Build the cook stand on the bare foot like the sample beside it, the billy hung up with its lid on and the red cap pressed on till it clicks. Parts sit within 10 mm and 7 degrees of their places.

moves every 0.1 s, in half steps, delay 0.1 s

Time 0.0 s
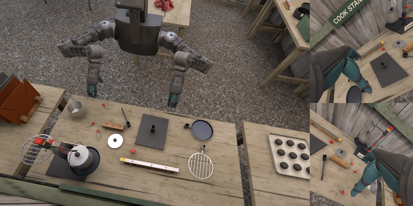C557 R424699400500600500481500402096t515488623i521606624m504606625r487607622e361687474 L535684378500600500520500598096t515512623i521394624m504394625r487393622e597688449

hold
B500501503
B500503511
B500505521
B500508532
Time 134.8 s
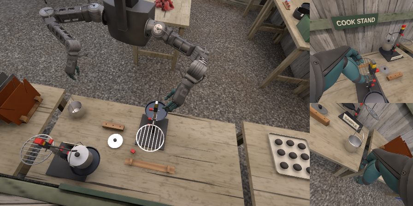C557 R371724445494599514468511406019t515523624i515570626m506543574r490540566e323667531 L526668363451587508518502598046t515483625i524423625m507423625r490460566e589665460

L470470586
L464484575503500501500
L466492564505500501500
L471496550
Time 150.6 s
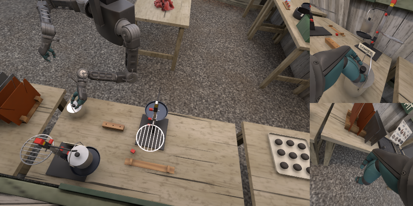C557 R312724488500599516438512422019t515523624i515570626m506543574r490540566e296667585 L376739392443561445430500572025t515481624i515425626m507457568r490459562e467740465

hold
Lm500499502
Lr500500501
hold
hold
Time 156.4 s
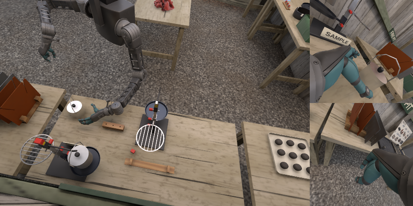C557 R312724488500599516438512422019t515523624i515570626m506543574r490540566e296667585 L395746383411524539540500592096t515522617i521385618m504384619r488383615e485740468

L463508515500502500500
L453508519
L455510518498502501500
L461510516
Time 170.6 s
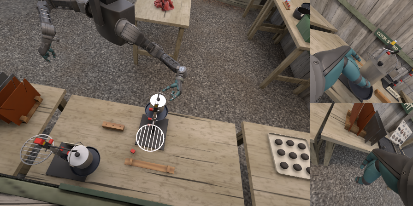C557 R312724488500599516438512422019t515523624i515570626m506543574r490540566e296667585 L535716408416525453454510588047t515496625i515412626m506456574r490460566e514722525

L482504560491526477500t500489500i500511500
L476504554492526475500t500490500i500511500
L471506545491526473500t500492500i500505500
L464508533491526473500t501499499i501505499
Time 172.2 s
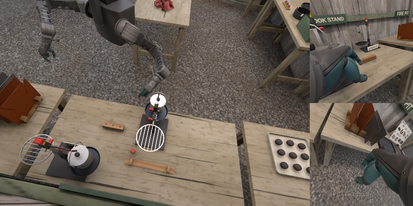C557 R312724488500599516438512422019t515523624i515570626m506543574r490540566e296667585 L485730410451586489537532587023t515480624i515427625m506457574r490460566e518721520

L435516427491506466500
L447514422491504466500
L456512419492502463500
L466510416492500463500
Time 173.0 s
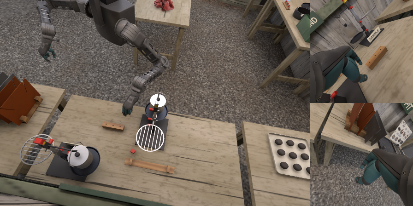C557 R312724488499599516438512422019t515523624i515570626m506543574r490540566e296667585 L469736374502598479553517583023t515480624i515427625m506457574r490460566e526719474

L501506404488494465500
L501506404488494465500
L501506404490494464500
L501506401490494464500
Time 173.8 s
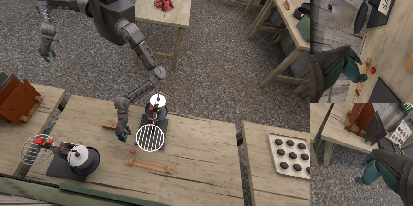C557 R312724488499599516438512422019t515523624i515570626m506543574r490540566e296667585 L472740331553579469549502587023t515480624i515427625m506457574r490460566e513707437

L507570465497500490500
L509566488
L507550496
L503528498
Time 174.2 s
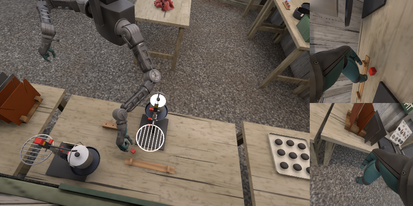C557 R312724488500599516438512422019t515523624i515570626m506543574r490540566e296667585 L475752324559574468548500588023t515480624i515427625m506457574r490460566e508711436

hold
hold
hold
L508516498
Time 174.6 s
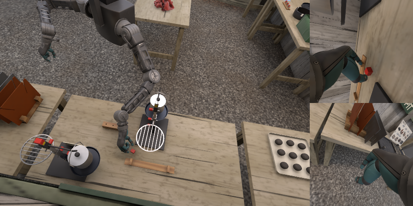C557 R312724488500599516438512422019t515523624i515570626m506543574r490540566e296667585 L475754324558574468548500588023t515480624i515427625m506457574r490460566e508711437

L516532492
L518538491
L515530491
L510516494
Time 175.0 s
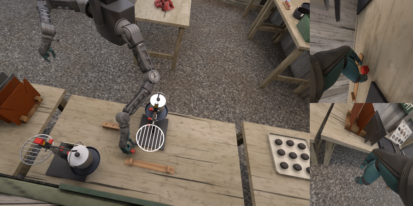C557 R312724488500599516438512422019t515523624i515570626m506543574r490540566e296667585 L478761323558574468548500588023t515480624i515427625m506457574r490460566e506713437

hold
hold
hold
Lt500495500i500505500
hold
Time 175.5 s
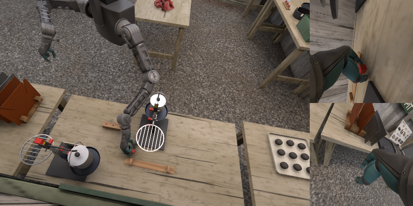C557 R312724488500599516438512422019t515523624i515570626m506543574r490540566e296667585 L479762322558574468548500588023t515480624i515427625m506457574r490460566e506713437

Lt500495500i500505500
Lt500496500i500505500
Lt500497500i500505500
Lt500497500i500505500
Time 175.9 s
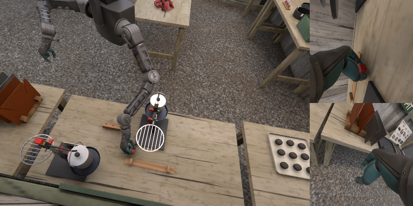C557 R312724488500599516438512422019t515523624i515570626m506543574r490540566e296667585 L479762322558574468548500588013t515473624i515433626m506457574r490460566e506713437

Lt500497500i500505500
Lt500496500i500505500
Lt500496500i501506500
Lt500495499i501507498
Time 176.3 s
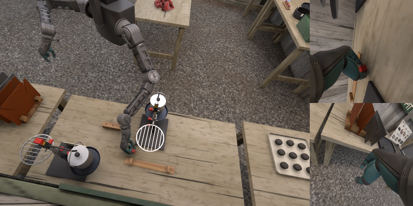C557 R312724488500599516438512422019t515523624i515570626m506543574r490540566e296667585 L479762322558574468548500588009t515471624i515438626m506457574r490460566e506713437

Lt501488496i502513495m500500497r500500497
Lt502481494i503518493
Li503516494m500500497r500500497
Lt502481494i503518494m500500497r500500497
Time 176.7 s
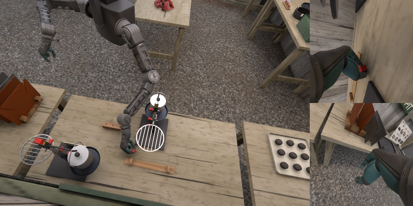C557 R312724488500599516438512422019t515523624i515570626m506543574r490540566e296667585 L479762322558574468548500588007t515470624i516440625m506456571r490460563e506713437

Lm500500497
Li502518493m500500497r500500497
hold
L498498501m500500497r500499497
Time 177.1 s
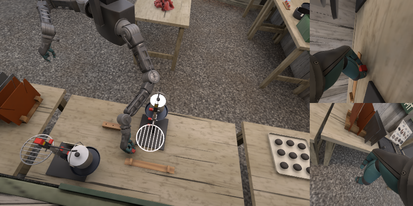C557 R312724488500599516438512422019t515523624i515570626m506543574r490540566e296667585 L479762322558574468548500588007t515470624i516440626m506456568r490460560e506713437

L490476506500502500500
L481452516499504498500m500500497r500499498
L480432526497508499500
L487420536494514501500
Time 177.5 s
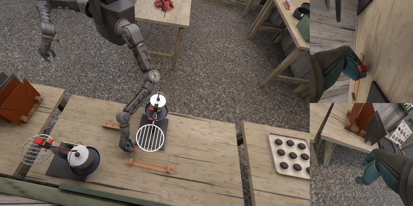C557 R312724488500599516438512422019t515523624i515570626m506543574r490540566e296667585 L476755324558574466550501586007t515470624i516440625m506456565r490458557e511710438

L498412543492522502500m500499498r500499499
L505408551491528501500
L506406552489532502500e574458549
L503406552489532502500
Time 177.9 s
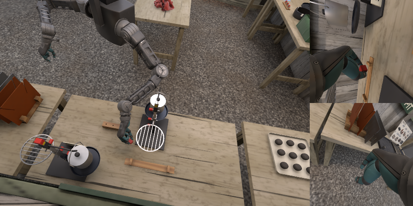C557 R313724488500599515438512422019t515523624i515570626m506543574r490540566e296667585 L475736334550572451565506576008t515470624i516440625m507455563r490457556e527700446

L506406552489530502500
L508404551488530500500
L511406549488530500500
L514406547489530502500
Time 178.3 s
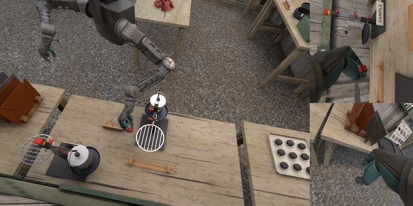C557 R312724488500599515438512422019t515523624i515570626m506543574r490540566e296667585 L476715345536567435581513558008t515470624i516440625m507455562r490457556e536698459

L518406545491532501500
L523406542493532500500
L530404535495532499500
L537406531498532497500
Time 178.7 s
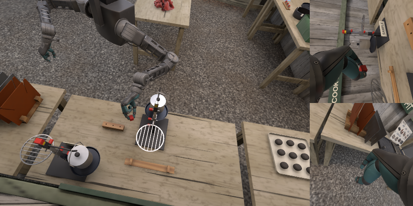C557 R312724488500599515438512422019t515523624i515570626m506543574r490540566e296667585 L479694354519562424592516536008t515470624i516440625m507455562r490457556e541695468

L546408526502534496500
L555410518504534495500
L566414509508532493500
L574420500512530488500
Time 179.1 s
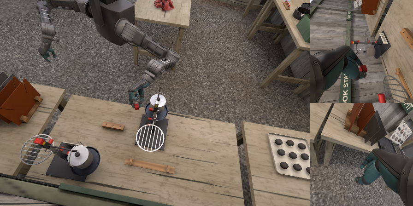C557 R312724488500599515438512422019t515523624i515570626m506543574r490540566e296667585 L489674360501563422599512512008t515470624i516440625m507455562r490457556e542692465

L579424495515530486500
L581430491516530488500
L574448491514526489500
L562470491513522490500
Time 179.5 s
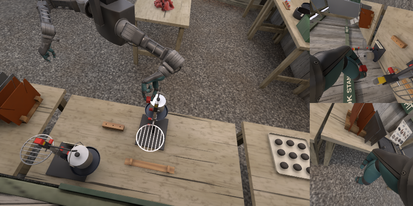C557 R312724488500599515438512422019t515523624i515570626m506543574r490540566e296667585 L506659359490570429599504489008t515470624i516440625m507455562r490457556e540680452

L539502495509512492500
L515524498504504495500e503498505
L504524500e506502510
hold
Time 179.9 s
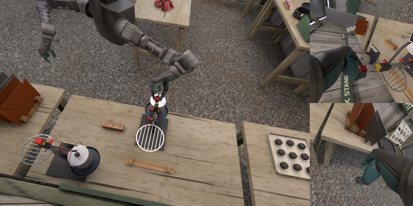C557 R312724488500599516438512422019t515523624i515570626m506543574r490540566e296667585 L512660359487574434598500481008t515470624i516440625m507455562r490457556e540678451

hold
hold
L500502500
L499506503
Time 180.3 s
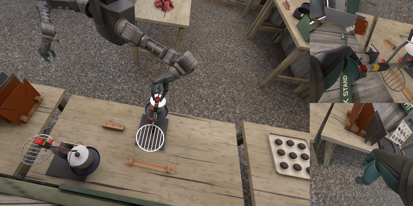C557 R312724488500599515438512422019t515523624i515570626m506543574r490540566e296667585 L513660359487574434598500481008t515470624i516440625m507455562r490457556e540678451

L499510503499500503500
L499512503498500504500
L499512503497500502500
L499512503
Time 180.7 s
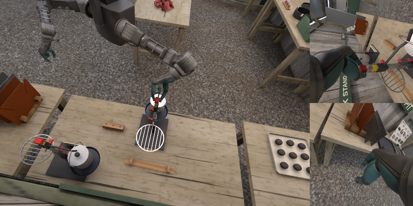C557 R312724488500599516438512422019t515523624i515570626m506543574r490540566e296667585 L512662359486573433598501481008t515470624i516440625m507455562r490457556e540680453

L501512502498500501500
L501510502498500504500
L501510502
L501512502
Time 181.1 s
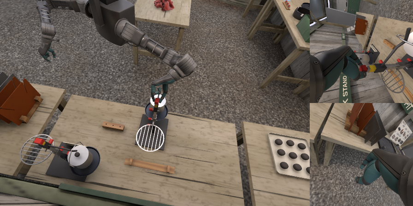C557 R312724488500599516438512422019t515523624i515570626m506543574r490540566e296667585 L512665360485572432598502481008t515470624i516440625m507455562r490457556e541682454

L501510502
L500510500
L500510500
L500508500
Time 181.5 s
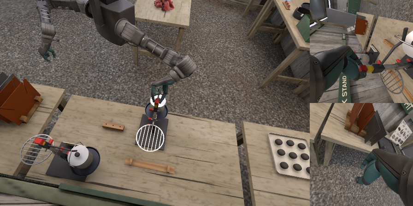C557 R312724488500599516438512422019t515523624i515570626m506543574r490540566e296667585 L512667360485572432598502481008t515470624i516440625m507455562r490457556e541683455

L500508500
L500510500
L500508500
L500504500
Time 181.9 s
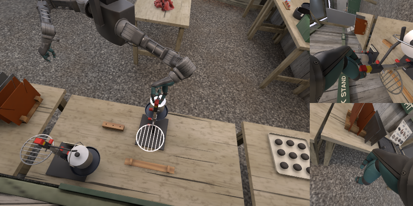C557 R312724488500599516438512422019t515523624i515570626m506543574r490540566e296667585 L512669360485572432598502481008t515470624i516440625m507455562r490457556e541684456

L500502500
hold
hold
L500506500t503477492i504521492m500500501
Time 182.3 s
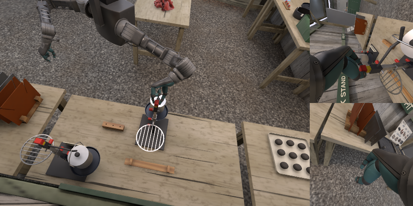C557 R312724488500599516438512422019t515523624i515570626m506543574r490540566e296667585 L512669360485572432598502481008t515470624i516440625m507455562r490457556e541684456

L500510500t505466485i507531484
L500516500t506464483i507534482
L500520500t506463483i507535481
L500522500
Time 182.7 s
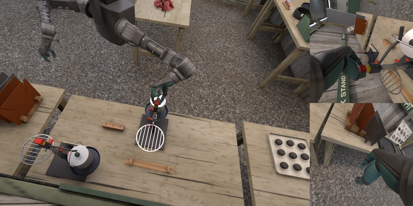C557 R313724487500599515438512422019t515523624i515570626m506543574r490540566e296667585 L512670360485571431598502481006t514469624i515440625m507455563r490457556e541685457

L500526500m500500499
L500530500t507465483i508536480
L501534502
hold
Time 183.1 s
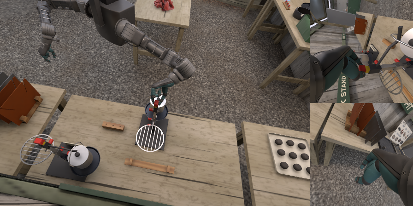C557 R313724487500599515438512422019t515523624i515570626m506543574r490540566e296667585 L512670359484570431598503481006t512468623i515440625m507455562r490457556e541686458

hold
L498530501
hold
hold
L500520500
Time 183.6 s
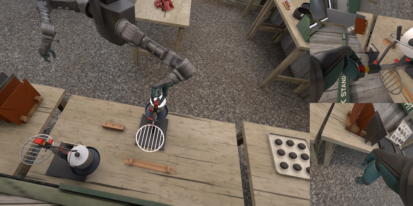C557 R313724487500599515438512422019t515523624i515570626m506543574r490540566e296667585 L512671360484570430598503481006t510468623i515440625m507455562r490457556e541686458

L500510500e503488498
L498500501
L500494500
L499494498
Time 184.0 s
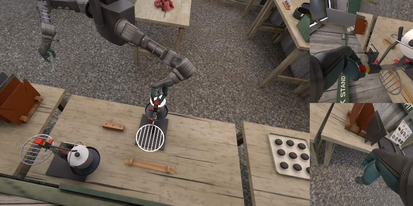C557 R312724488500599516438512422019t515523624i515570626m506543574r490540566e296668585 L512670360485572432598503481006t513469623i516440625m507455562r490457556e541684457

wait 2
Lt503472489i505528487
Lt501490498i502510497
Lt500501500i499499500
Lt500503500i499497500
Lt500504499i499495499
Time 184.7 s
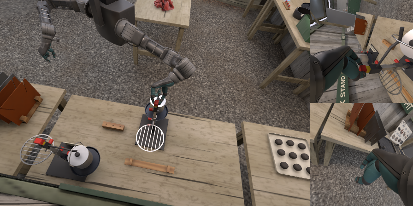C557 R312724488500599516438512422019t515523624i515570626m506543574r490540566e296667585 L512669360485572432598502481009t514471624i516438626m507455562r490457556e541684457

Lt500511499i499487499m500501505r500502504
Lt501509500m500501504r500501505
Lt501505501i500494500m500501509r500500506
Lm500500506r500501506
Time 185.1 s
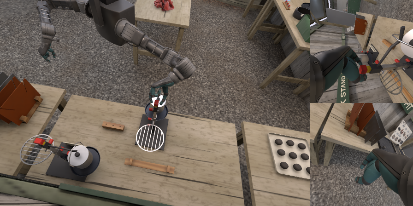C557 R312724488500599516438512422019t515523624i515570626m506543574r490540566e296667585 L512669360485572432598502481025t514481624i515426625m507456566r490459560e541684456

Lm500500506
Lr500501503
hold
hold
L500472500
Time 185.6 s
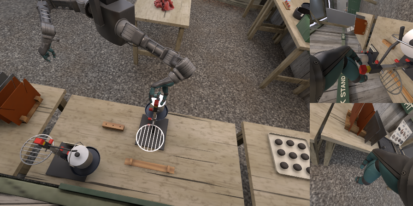C557 R312724488500599516438512422019t515523624i515570626m506543574r490540566e296667585 L512669360485572432598502481024t515481624i515426625m507457574r490460566e541684457

L497444507
L488432526500502500500
L477438551
L466450576e506508517
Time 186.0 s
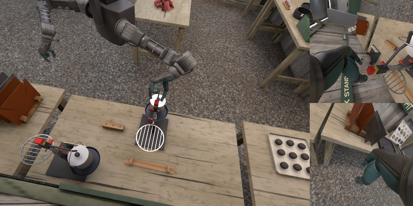C557 R312724487500599515438512422019t515523624i515570626m506543574r490540566e296667585 L511658364485572432598502480024t515481624i515426625m507457574r490460566e540681454

L460462589e509514527
L462472588
L465476577
L472480559
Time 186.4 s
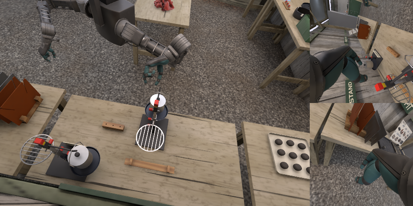C557 R312724488500599516438512422019t515523624i515570626m506543574r490540566e296667585 L503650382485572432598502481024t515481624i515426625m507457574r490460566e542685458

L481486542
L490492522
hold
hold
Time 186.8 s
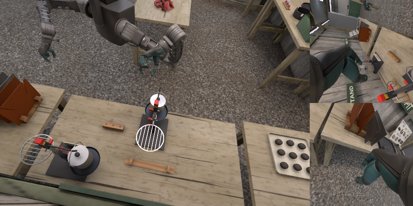C557 R312724488500599516438512422019t515523624i515570626m506543574r490540566e296667585 L499647390485572432598502481024t515481624i515426625m507457574r490460566e542686459

hold
hold
hold
hold
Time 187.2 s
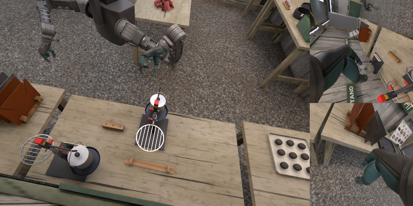C557 R312724488500599516438512422019t515523624i515570626m506543574r490540566e296667585 L499647389485572432598502480024t515481624i515426625m507457574r490460566e542686459

hold
hold
hold
hold
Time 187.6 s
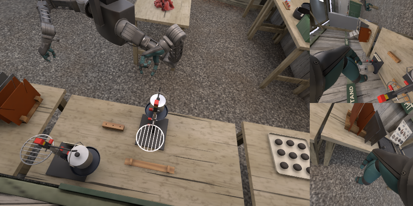C557 R312724488500599516438512422019t515523624i515570626m506543574r490540566e296667585 L499647389485572432598502480024t515481624i515426625m507457574r490460566e542686459

hold
hold
hold
hold
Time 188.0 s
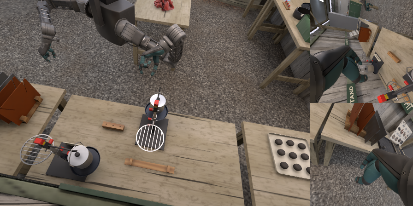C557 R312724488500599516438512422019t515523624i515570626m506543574r490540566e296667585 L499647389485572432598502480024t515481624i515426625m507457574r490460566e542686459

done
